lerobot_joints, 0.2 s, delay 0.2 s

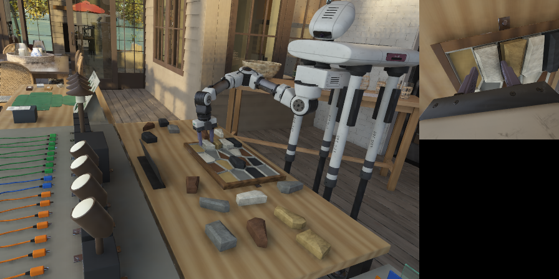R joints 70 104 -101 104 105 -84 118, 674 -167 45, -16 -1 -99, -98 -5 16, 52. Torso joints 585. Base. Camera 1273 1069 564, -42 -84 -35, -90 42 8
{"j1.pos": 69.8, "j2.pos": 104.0, "j3.pos": -101.3, "j4.pos": 104.1, "j5.pos": 105.5, "j6.pos": -84.5, "j7.pos": 117.7, "grip.pos": 47, "t1.pos": 584.9, "forward.pos": 0.0, "left.pos": 0.0, "turn_left.pos": 0.0}

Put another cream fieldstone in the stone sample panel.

{"j1.pos": 70.2, "j2.pos": 104.9, "j3.pos": -99.9, "j4.pos": 104.2, "j5.pos": 106.6, "j6.pos": -85.6, "j7.pos": 117.8, "grip.pos": 42, "t1.pos": 584.8, "forward.pos": 0.0, "left.pos": 0.0, "turn_left.pos": 0.0}
